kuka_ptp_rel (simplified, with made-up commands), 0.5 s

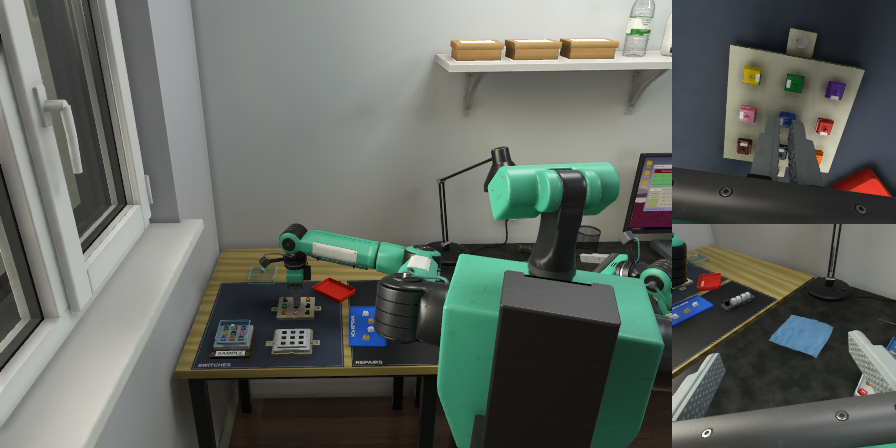R joints 29 34 -19 134 -117 64 -11, 516 -89 245, 51 80 -31, 86 -48 17, 110. L joints 73 2 86 90 107 94 19, 464 656 34, -1 0 -100, 94 34 -1, 9. Torso joints 517. Base. Camera -805 72 924, 86 31 -42, 33 -94 -1

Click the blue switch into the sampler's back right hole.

R: PTP_REL {A1 0.05, A2 -0.04, A3 -0.05, A4 -0.03, A5 -0.04, A6 0.03, A7 0.02}
L: PTP_REL {A1 -0.39, A2 0.04, A3 0.45, A4 -0.40, A5 0.39, A6 -0.51, A7 0.25}
L: GRIP(9.4)
